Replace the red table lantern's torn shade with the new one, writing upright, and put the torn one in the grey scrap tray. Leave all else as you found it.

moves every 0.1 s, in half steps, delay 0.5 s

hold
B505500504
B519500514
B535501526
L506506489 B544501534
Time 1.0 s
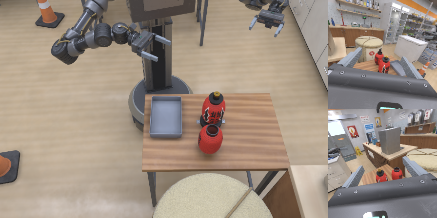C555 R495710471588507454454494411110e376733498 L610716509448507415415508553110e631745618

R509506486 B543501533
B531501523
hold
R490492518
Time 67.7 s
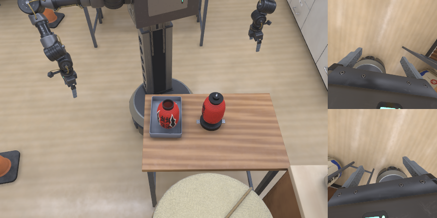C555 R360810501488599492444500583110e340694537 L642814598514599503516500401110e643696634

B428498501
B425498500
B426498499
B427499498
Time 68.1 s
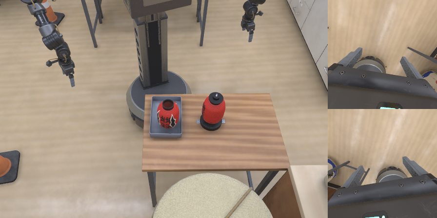C555 R352809524488599492443500582110e333694557 L633814624514599503517500402110e635696657

B431499497
B434499497
B439499498
B444499497
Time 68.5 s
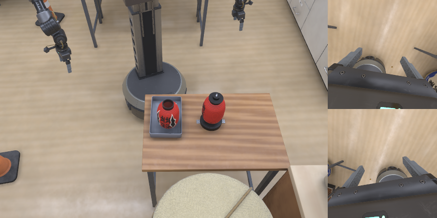C555 R342809551488599492442500582110e322694584 L622814654514599503518500402110e624695686

B452499497
B460499497
B468499497
B477499498
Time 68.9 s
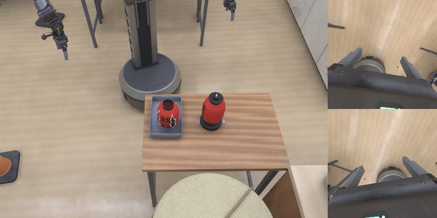C555 R331809578488599492442500582110e312694611 L611814680514599503518500402110e614695713

B486499498
hold
hold
hold
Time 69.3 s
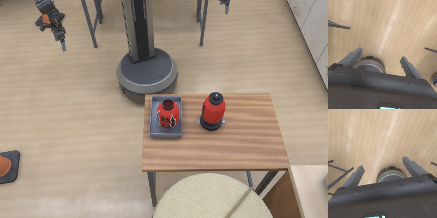C555 R324809596488599492442500582110e304694631 L605814698514599502518500402110e606695732

hold
hold
hold
hold
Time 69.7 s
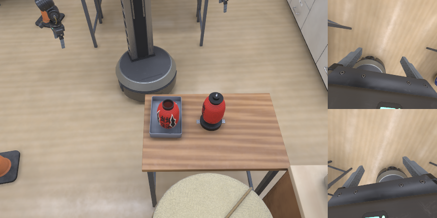C555 R322809602488599492443500582110e302694638 L603814701514599502517500401110e604695737

hold
hold
hold
hold
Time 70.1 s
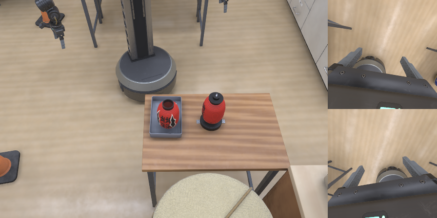C555 R322809601488599492443500582110e302694638 L603814702514599503517500402110e604695737

R500500500500500500460 L500500500500500500460 B500500500
R500500500500500500460 L500500500500500500460
R500500500500500500460 L500500500500500500460
R500500500500500500460 L500500500500500500460
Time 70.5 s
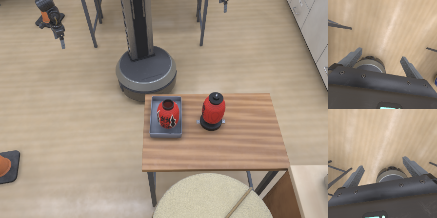C555 R322809601488599492443500582110e302694638 L603814702514599503517500402110e604695738

R500500500500500500473 L500500500500500500460
L500500500500500500472
hold
hold
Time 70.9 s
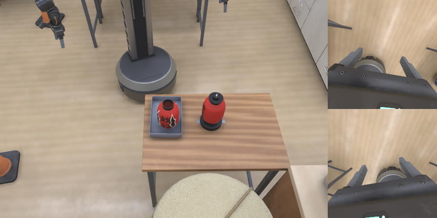C555 R322809601488599492443500582092e302694637 L603814702514599503517500402108e604696738

hold
hold
B502500500
B510500498
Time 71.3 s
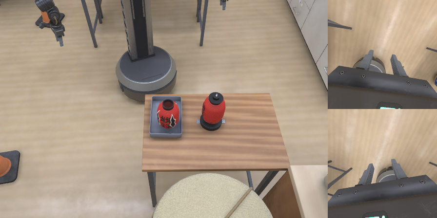C555 R322809601488599492443500582051e302694637 L603814702514599503517500402051e604696738

B523500495
B538500493
B550500494
B559500492
B563500489
B562500488
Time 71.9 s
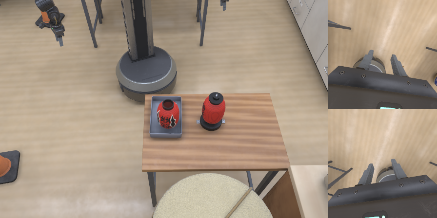C555 R322809601488599492444500583051e302694637 L604814698514599502516500401051e605695735

B558500488
B550500489
B539500492
B524501495
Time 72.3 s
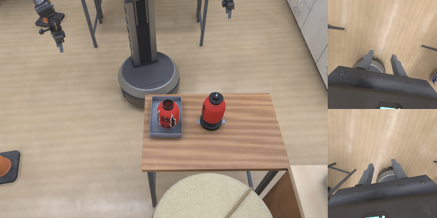C555 R326809584488599492446500584051e307694624 L611814673514599502513500401051e612695712

B511501498
hold
hold
hold
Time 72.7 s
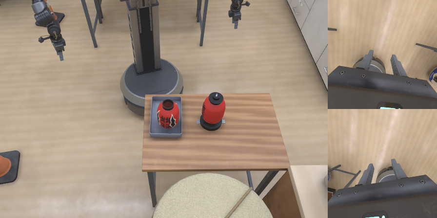C555 R330810567487599493449499586051e312694606 L618814646514599502510501400051e621696684

hold
hold
hold
hold
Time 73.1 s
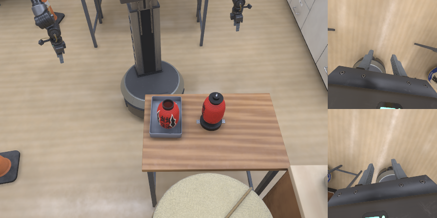C555 R331809563488599493449500586051e314694601 L619814642514599502510500400051e623696677

hold
hold
hold
B500500500
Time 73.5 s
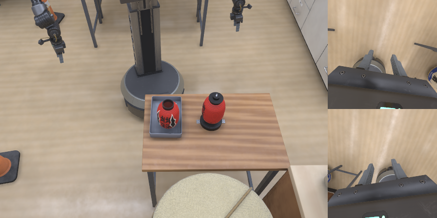C555 R331810563488599493450500586051e314694602 L619814641514599502509500400051e623696677

R500504500 L500504500
R500512500e500512500 L500512500e500512500
R500522500e499524502 L500522500e499524502
R500532500e499534504 L500532500e499534504
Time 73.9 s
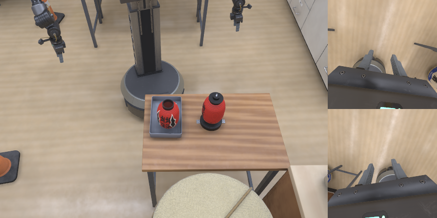C555 R331809564488599493450500586051e314694602 L619814641514599501509500400051e623696677

R500540500e499540502 L500540500e499540502
R500546500e500542494 L500546500e502542494
R500552500e502544488 L500552500e504546489
R500552500e500546494 L500552500e503546492
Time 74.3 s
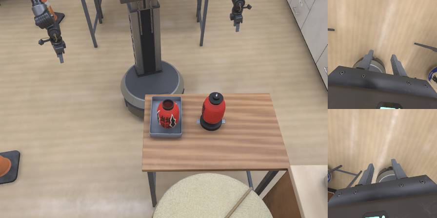C555 R331811564488599493450500586051e314694601 L619816641514599501509500400051e623696676

R500550500e501548498 L500550500e501548498
R500546500e499548502 L500546500e499548502
R499548502e500548500 L499548502e499548502
R500548500e500550500 L500548500e500550500
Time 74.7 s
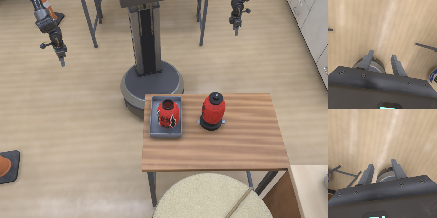C555 R331819564488599493450500586051e314702601 L619824641514599501509500400051e623703676

R500550500e499550502 L500550500e499550502
R500550500e499550502 L500550500e499550502
R500548500e499548502 L500548500e499548502
R500544500e500544500 L500544500e500544500
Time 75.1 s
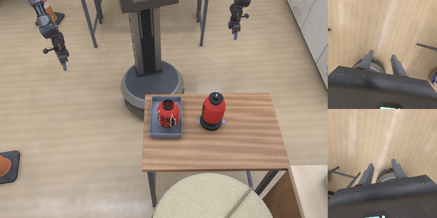C555 R331829564488599493450500586051e314711600 L619833641514599501509500400051e624712675

R500538500e499540502 L500538500e500540500
R500540500e500540500 L500540500e500540500
R500540500e500542500 L500542500e500542500
R500544500e500544500 L500544500e499544502
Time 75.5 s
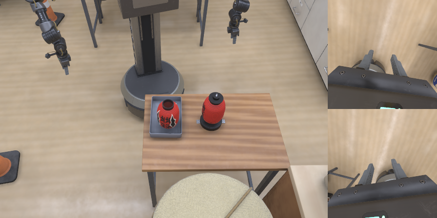C555 R331838564488599493450500586051e314720600 L619843641514599502509500400051e623722675

R500544500e499544502 L500542500e499544502
R500544500e500544500 L500542500e500542500
R500542500e501540498 L500542500e501542498
R500542500e501542498 L500544500e501542498
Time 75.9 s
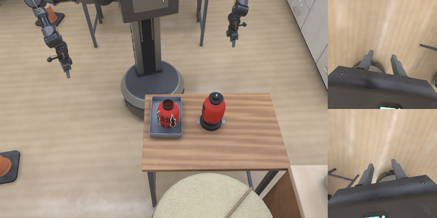C555 R331846564488599493450500586051e314728600 L619851641514599502509500400051e623730675

R500542500e500542500 L500542500e500542500
R500542500e499542502 L501540498e500542500
R500540500e499542502 L500540500e499542502
R500542500e500542500 L500542500e500542500
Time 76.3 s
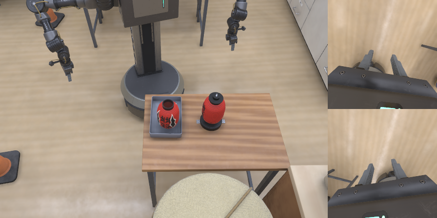C555 R331853564488599493450500586051e314737600 L619858641514599501509500400051e623738675

R500540500e499542502 L500542500e499542502
R500542500e500542500 L500542500e500542500
R500540500e500542500 L500540500e500542500
R500542500e500542500 L500542500e499542502
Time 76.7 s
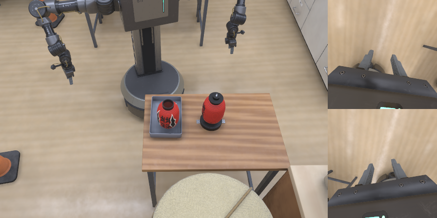C555 R331863564488599493450500586051e314745600 L619867641514599502509500400051e624746675

R500544500e500544500 L500544500e500544500
R500542500e499544502 L500542500e499542502
R500542500e499542502 L500542500e500542500
R500538500e499540502 L500538500e499540502
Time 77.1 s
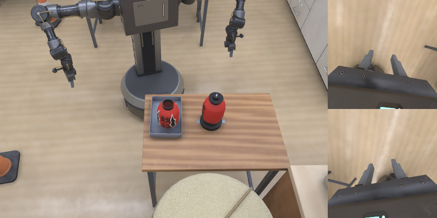C555 R331870564488599493450500586051e314753600 L619875641514599501509500400051e623755675

R499536502e499538504 L500534500e499538504
R500528500e499536510 L499528502e497534509
R499518502e499526510 L500518500e497524508
hold
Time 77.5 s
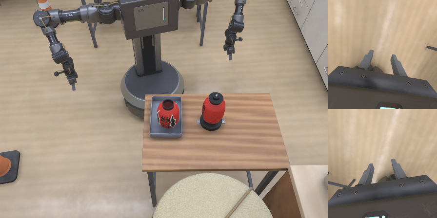C555 R331878564488599493450500586051e314761600 L619883641514599501509500400051e623763675

R500502500
hold
hold
L500502500
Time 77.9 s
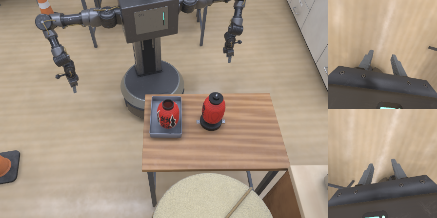C555 R331885564487599493450500586051e314768601 L619890641514599501509500400051e623770676

R500504500e501504498 L500506500e500506500
R500512500e501512498 L500512500e500512500
R500522500e500522500 L500522500e500522500
R501530498e500532500 L500530500e500530500
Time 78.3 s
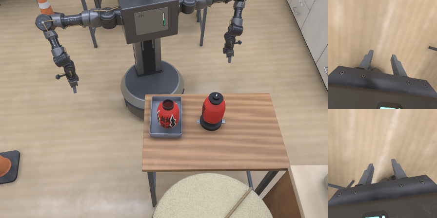C555 R331885564488599493450500586051e314770602 L619890641514599501509500400051e623771677

R500540500e500540500 L500538500e500540500
R500548500e500548500 L500546500e500546500
R500554500e501552496 L500554500e501552498
R500562500e501554492 L500562500e503556492
R500560500e501552492 L500560500e503554492
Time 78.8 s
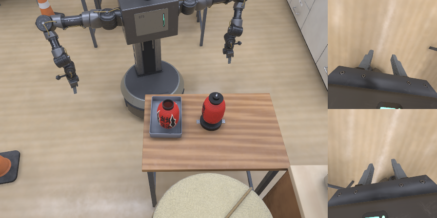C555 R331887564487599493450500586051e314771602 L619891641514599502509500400051e623773676

R500552500e501550496 L500552500e501550496
R500550500e501550498 L500550500e501550498
R500550500e500550500 L500550500e500550500
R500552500e500550500 L500552500e500552500
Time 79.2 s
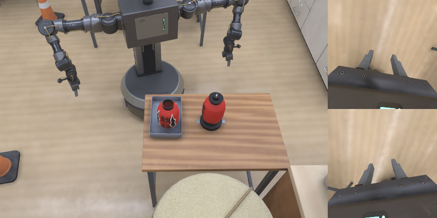C555 R331896564488599493450500586051e314780601 L619901641514599501509500400051e623782676

R500550500e500550500 L501550498e500550500
R500546500e499548502 L501548503e499548502
R500548500e500548500 L500548500e500548500
R500546500e499548502 L500546500e499548502
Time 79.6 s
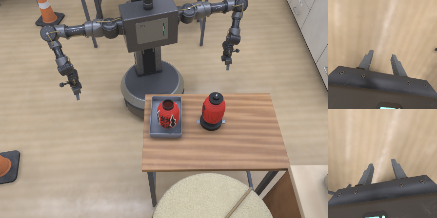C555 R331907564488599493450500586051e314790600 L619911641514599501509500400051e624792675

R500550500e500550500 L500548500e500550500
R500550500e499550502 L500550500e500550500
R500552500e501552498 L499554502e501552498
R500552500e500552500 L501552498e501552498
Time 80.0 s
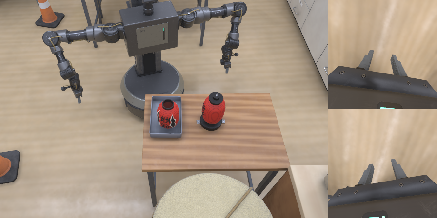C555 R331916564487599493450500586051e314799600 L619921641514599501509500400051e624801675

R500552500e500552500 L500552500e500552500
R500552500e499552502 L500550500e499552502
R500550500e499550502 L500550500e499550502
R500548500e500548500 L500548500e500548500
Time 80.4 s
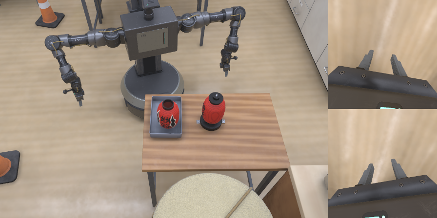C555 R331926564488599493450500586051e314809600 L619930641514599502509500400051e623811675

R500542500e499544502 L500544500e499544502
R500542500e500542500 L500542500e499542502
R500538500e499540502 L499538502e499540502
R499542502e501542498 L500542500e501542498
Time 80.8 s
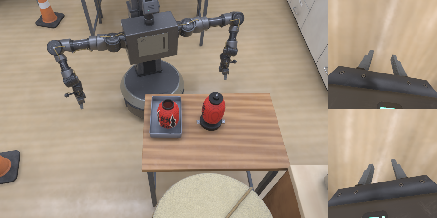C555 R331936564488599493450500586051e314819600 L619940641514599501509500400051e624821675

R500546500e500546500 L500546500e500546500
R500550500e500550500 L500550500e500550500
R501548498e499550502 L500548500e499550502
R500544500e501548504 L500544500e499546504
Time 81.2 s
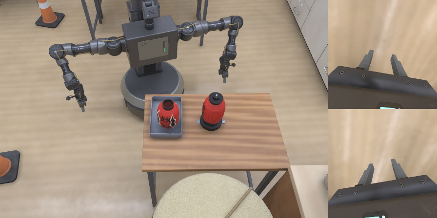C555 R331944564488599493450500586051e314827600 L619949641514599501509500400051e623829675

R500538500e499544508 L500538500e497544508
R500530500e499538510 L500530500e497536509
R500520500e500526506 L500520500e498524506
hold
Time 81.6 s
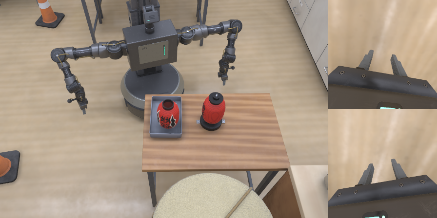C555 R331953564488599493450500586051e314836600 L619958641514599501509500400051e623838675

hold
hold
L490502473
L478502446499502502506
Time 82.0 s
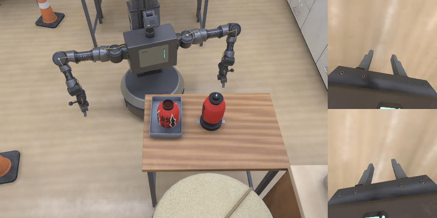C555 R331960564488599493450500586051e314844602 L619965641514599501509500400051e623846676

L462502415499504502500
L451504403501504504500
L441504395501504504500
L438504396501504503500
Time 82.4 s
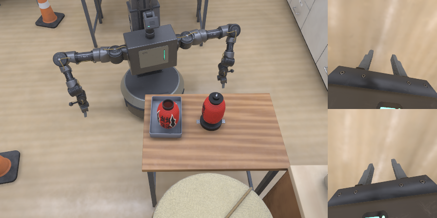C555 R331961564488599493450500586051e314846602 L619966641514599501509500400051e623847677

L431504400501504503500
L427504405501504503500
L424504408501504504500
L421506409499504504500
